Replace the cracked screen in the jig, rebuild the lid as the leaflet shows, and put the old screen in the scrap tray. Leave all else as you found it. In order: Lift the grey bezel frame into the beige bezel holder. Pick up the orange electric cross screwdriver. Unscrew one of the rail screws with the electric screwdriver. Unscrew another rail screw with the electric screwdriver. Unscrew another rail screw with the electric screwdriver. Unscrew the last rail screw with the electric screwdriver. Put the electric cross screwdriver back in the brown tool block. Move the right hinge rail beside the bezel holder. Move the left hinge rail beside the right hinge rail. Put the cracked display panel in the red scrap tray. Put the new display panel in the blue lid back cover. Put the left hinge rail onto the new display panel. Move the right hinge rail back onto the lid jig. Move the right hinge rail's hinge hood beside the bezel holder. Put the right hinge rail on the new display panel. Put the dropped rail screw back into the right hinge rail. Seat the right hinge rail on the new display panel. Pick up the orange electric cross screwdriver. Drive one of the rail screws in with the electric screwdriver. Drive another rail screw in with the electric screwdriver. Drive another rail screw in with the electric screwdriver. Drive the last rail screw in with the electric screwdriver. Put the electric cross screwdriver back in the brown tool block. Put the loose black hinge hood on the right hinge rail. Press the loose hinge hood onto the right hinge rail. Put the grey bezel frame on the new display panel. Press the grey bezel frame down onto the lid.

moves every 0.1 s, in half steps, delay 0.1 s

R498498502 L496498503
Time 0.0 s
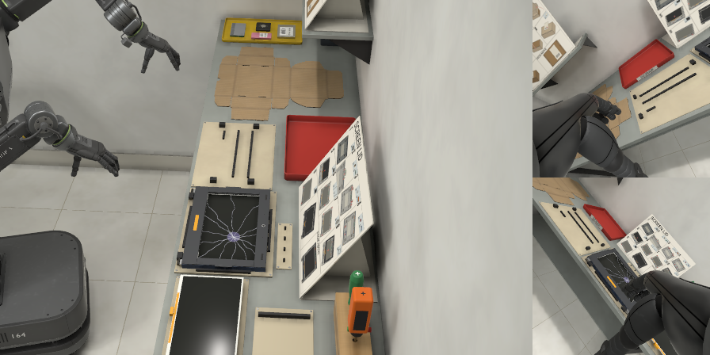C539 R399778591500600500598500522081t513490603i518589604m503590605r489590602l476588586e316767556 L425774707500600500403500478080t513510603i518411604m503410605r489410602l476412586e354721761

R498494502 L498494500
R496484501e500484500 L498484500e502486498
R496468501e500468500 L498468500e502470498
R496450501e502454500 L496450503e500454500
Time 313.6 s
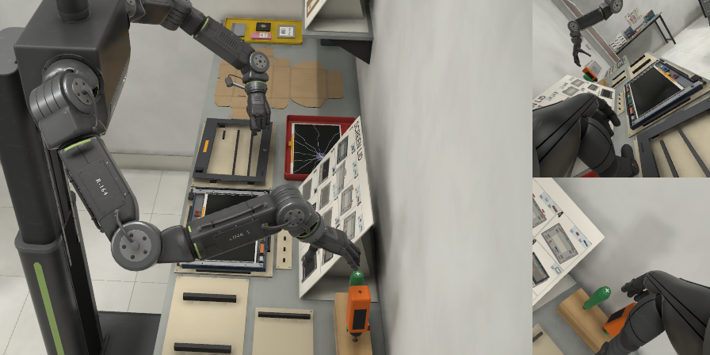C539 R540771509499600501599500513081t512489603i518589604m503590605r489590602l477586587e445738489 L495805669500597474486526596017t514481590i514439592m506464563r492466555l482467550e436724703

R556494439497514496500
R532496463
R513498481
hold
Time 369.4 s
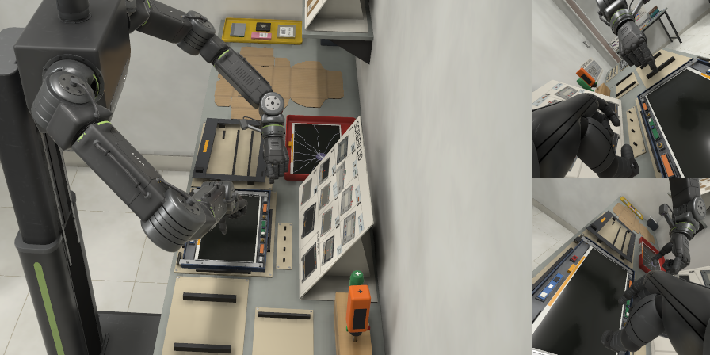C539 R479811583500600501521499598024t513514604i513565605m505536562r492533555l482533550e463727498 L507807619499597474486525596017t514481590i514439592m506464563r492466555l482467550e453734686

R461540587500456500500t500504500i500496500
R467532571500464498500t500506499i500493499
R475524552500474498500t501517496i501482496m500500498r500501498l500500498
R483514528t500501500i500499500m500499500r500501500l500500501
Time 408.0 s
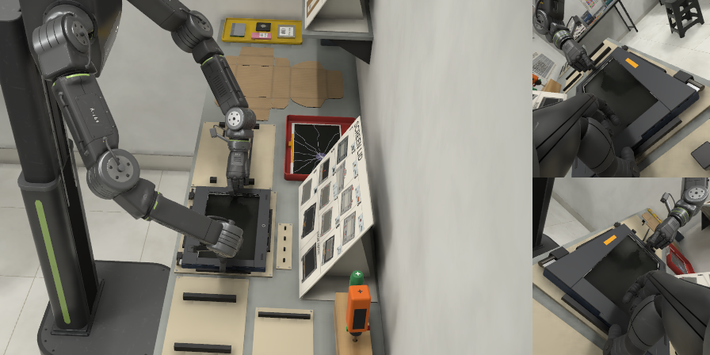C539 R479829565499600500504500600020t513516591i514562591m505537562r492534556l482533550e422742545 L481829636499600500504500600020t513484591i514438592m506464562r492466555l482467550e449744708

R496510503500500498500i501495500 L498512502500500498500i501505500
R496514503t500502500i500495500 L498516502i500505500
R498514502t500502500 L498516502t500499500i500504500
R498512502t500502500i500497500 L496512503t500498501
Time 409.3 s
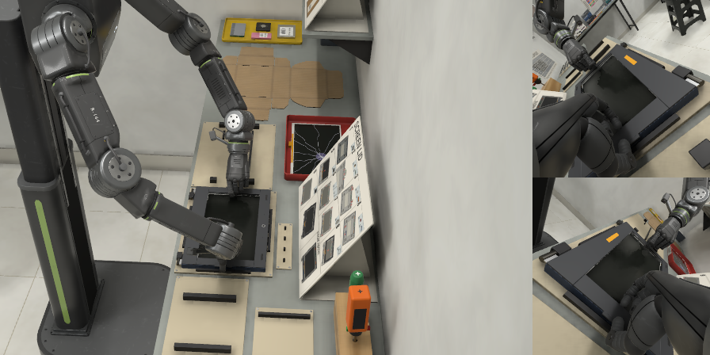C539 R479832566501600500504500600009t514524588i515555591m505537559r492534553l482533548e423743547 L481832636500600500504500600008t514475588i515445591m506463559r492466552l482467547e448746707

R495452493t500500501i500497499m500500499 L496454509
R489440484t500498501i500500499m500500502r499500501l500500501 L490440520t500502501i500501500m500500502r500500501l500500501
R479444473t499494501i499507501m500500504 L482444534t500506501i499493501m500500504r500500502
R474454460t498488501i498514501m500500504r500499502 L476456547t499512502i498486501r500501502l500500502
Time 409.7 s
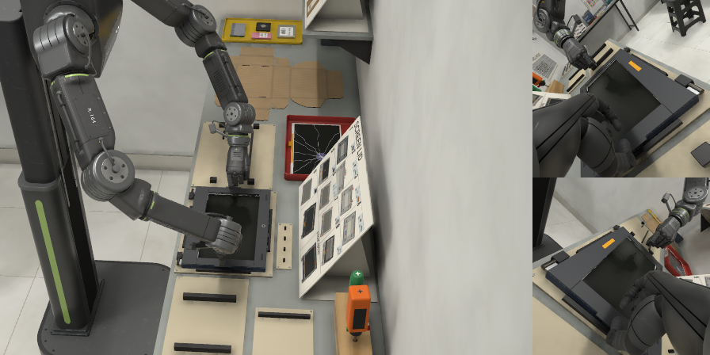C539 R478825563500600499504501600008t515524590i515553590m505537559r492534553l482533547e419740541 L481825637500600500504500600007t514475590i515448591m506464559r492466553l482467547e451741712

R472464450t499495501i499506501r500500502l500500501 L476466555t500505501i499493501r500500502
R471472444t499493500i499507500l500500501 L475470562t499507500i499493500r500500502
R469474445t500497500l500500501 L475472562t500503499l500500501e492472565
R469472445t499492501i499509501r500500501l500500501 L473474562t499508501i499492501
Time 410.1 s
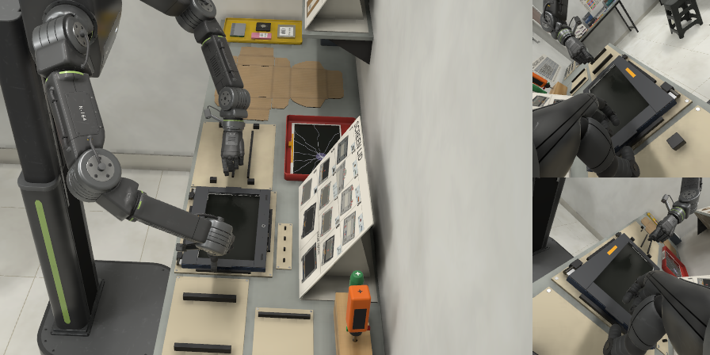C539 R474819555500600500504500600022t513515591i514563591m505537562r492534555l482533548e414735535 L477819646500600500504500600021t514484591i514437592m506463562r492466555l482467549e451737724

R468472447t500497500i500504500 L475474560t499503500i499496500
R470474449t500493504i500507505l501500501 L476474557t499507503i499493504
R478480459t500491509i500510511 L480480546t500509508i500489510
R485488476t500487512i500515512 Lt500513512i500485512
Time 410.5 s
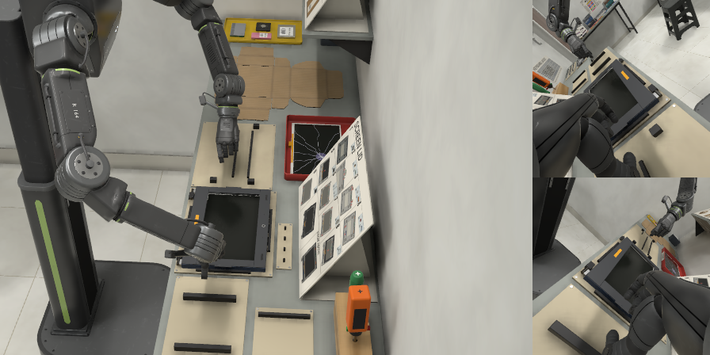C539 R468814545501600500504500600036t513507595i513574597m505537562r492534555l482533550e409729529 L473814657500600500504500600035t513493594i512427597m506463562r492466556l482467550e448731737

Rt500484509i500512508 Lt501515510i501485508
Rt501488504 Lt501513504
Rt500494500i500504499 Lt500508501i500496500
Rt500497499i500503499
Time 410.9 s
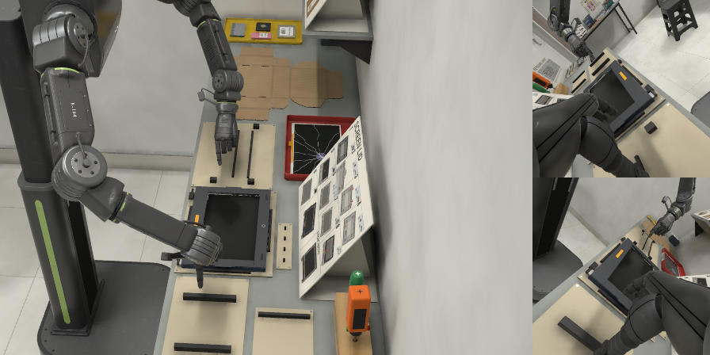C539 R468813543500600500504500600057t513491604i513586605m505537562r492534555l482533550e409729529 L472814658500600500504500600058t514508604i513412604m506463562r492466556l482467550e447731738

L496498503t499501500
hold
hold
hold
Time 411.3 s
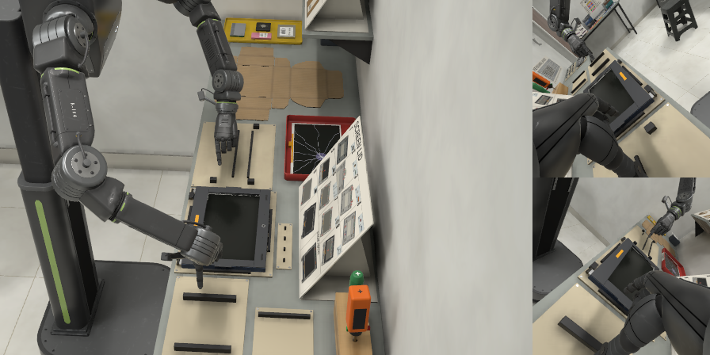C539 R468813543500600500504500600061t513489603i513589604m505537562r492534555l482533550e409729529 L472813658500600500504500600060t513510603i513411604m506463562r492466556l482467550e447731738

hold
hold
hold
hold
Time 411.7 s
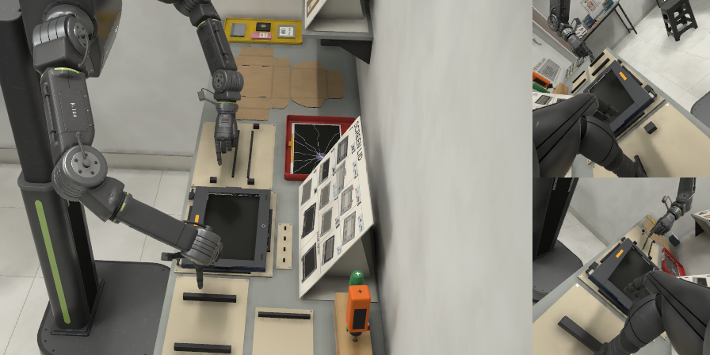C539 R468813543500600500504500600061t513489603i513589604m505537562r492534555l482533550e409729529 L472813658500600500504500600060t513510603i513411604m506463562r492466556l482467550e447731738

hold
hold
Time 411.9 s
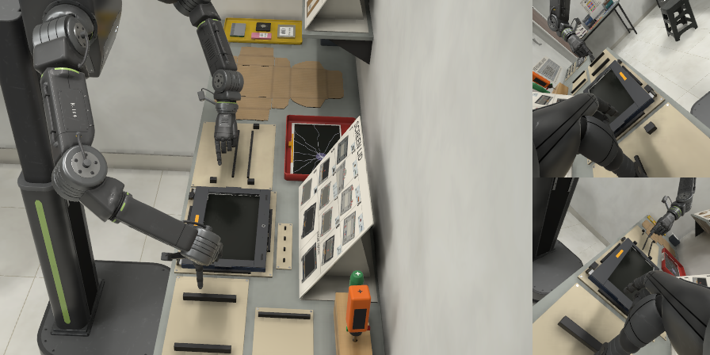C539 R468813543500600500504500600061t513489603i513589604m505537562r492534555l482533550e409729529 L472813658500600500504500600060t513510603i513411604m506463562r492466556l482467550e447731738

hold
hold
hold
hold
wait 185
done
